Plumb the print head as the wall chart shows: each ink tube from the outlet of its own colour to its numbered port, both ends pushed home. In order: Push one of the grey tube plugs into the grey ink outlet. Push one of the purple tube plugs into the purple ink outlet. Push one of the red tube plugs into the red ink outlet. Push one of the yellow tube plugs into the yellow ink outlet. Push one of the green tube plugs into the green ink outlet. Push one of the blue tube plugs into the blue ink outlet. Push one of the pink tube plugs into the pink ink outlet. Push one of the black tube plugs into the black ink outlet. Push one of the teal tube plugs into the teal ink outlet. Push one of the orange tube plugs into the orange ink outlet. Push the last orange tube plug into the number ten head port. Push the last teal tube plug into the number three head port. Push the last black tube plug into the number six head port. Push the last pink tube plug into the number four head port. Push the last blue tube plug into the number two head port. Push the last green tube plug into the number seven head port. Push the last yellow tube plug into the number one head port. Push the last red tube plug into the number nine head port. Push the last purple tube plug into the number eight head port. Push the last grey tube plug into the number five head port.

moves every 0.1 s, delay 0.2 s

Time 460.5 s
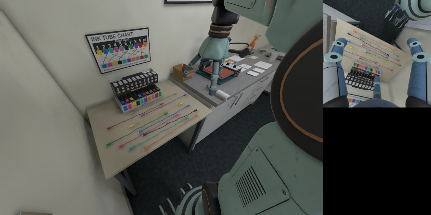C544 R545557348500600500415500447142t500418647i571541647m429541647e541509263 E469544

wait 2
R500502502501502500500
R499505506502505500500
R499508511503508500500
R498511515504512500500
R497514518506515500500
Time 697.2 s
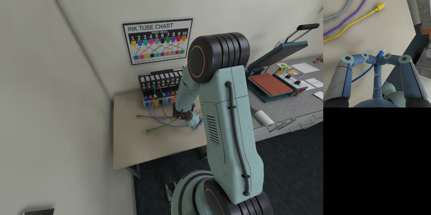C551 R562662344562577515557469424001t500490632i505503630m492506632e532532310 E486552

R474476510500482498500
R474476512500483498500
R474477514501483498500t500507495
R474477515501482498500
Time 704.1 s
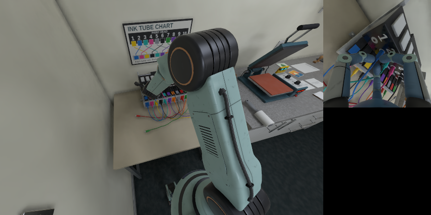C551 R483631396486565575579462548019t500483633i514508633m483509634e523527301 E486552

R504492464499493500500m500501499
R504504458498488500500
R503511462498484499500t500499500
R503515468498482499500
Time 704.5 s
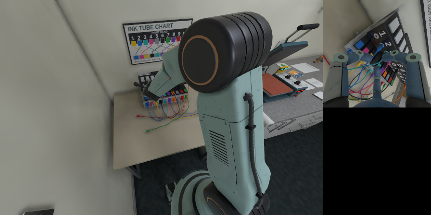C551 R484628381479565573574462556028t500478632i519511633m480511633e528520292 E486552

R502516474497482499500
R502515477497482499500
R502515480498481499500
R501515482498481499500
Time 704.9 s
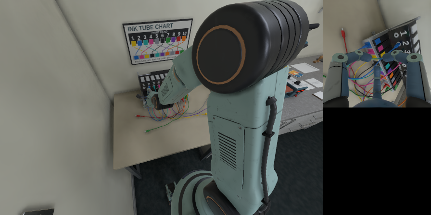C551 R485634368462568563556463574029t500478632i519511633m480511633e532518291 E486552

R501515483498481499500
R501514484498481498500
R501514485498481498500
R501514486498481499500
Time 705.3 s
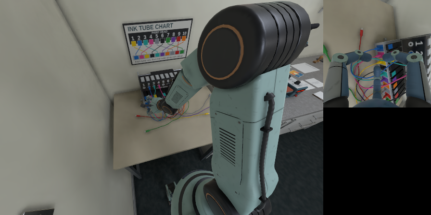C551 R485640361449570550535464586029t500478632i519511633m480511633e534520295 E486552

R501514487498482499500
R501514487498481498500
R501513488499481498500
R501513489499481498500
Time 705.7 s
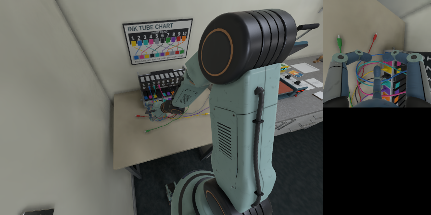C551 R485646355439572533509466593029t500478632i519511633m480511633e536523301 E486552

R500513489499482498500
R500513489499482498500
R500512490500482498500
R500512491500481498500
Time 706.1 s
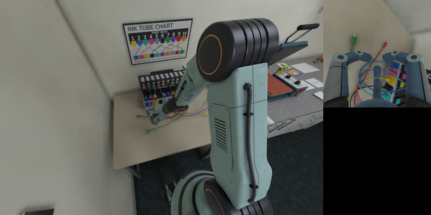C551 R485652349435574514482467592029t500478632i519511633m480511633e536527307 E486552

R500513491499481498500
R500513492500482497500
R500512492500483498500
R499512493500485498500
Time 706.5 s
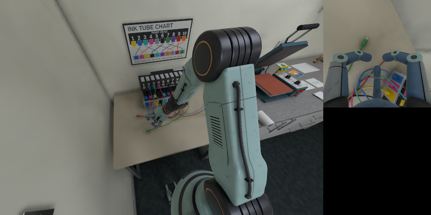C551 R485658344437577493452468582029t500478632i519511633m480511633e535532312 E486552

R498512494500487498500
R498512494500489499500
R498512495500492499500
R498512497500495499500
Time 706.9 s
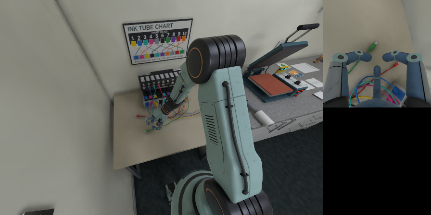C551 R484662341441578482437469571029t500478632i519511633m480511633e533537316 E486552

R499507499
R499503499
hold
hold
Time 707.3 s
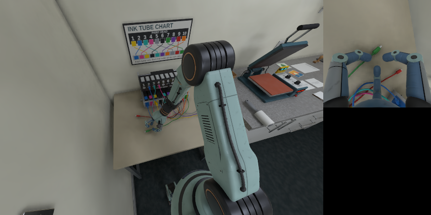C551 R484666340443579478432470567029t500478632i519511633m480511633e531540318 E486552

hold
R495504497t500501500i498499499m502499499
R491509494t500504498i494497497m506497497
R491511494t500502500i498499499m502499499
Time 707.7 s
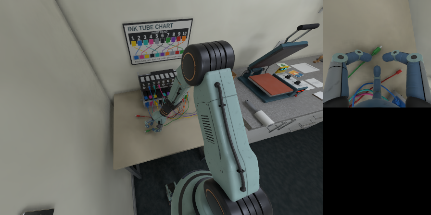C551 R483667339443579478433470567028t500478632i519511632m481511633e530540318 E486552

R494512496t500504498i495497497m505497497
R497512498t500499502i502501502m498501502
R499510499t500499501
R500507499
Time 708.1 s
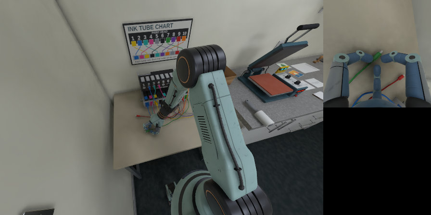C551 R480672338443579478432470567019t500481631i515509630m485509630e528544320 E486552

R500505500
hold
Rt500498501
R499504500m497499501
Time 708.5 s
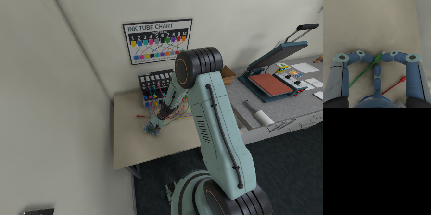C551 R480674338443579478433470567023t500481631i517510633m484511632e527545321 E486552

Rt500497502
Rt500503502i496497500m502496501
Rt500504501
Ri495497500m503496501
Rt500504500i495498500m503496500
Rt500504501i495498500m503496500
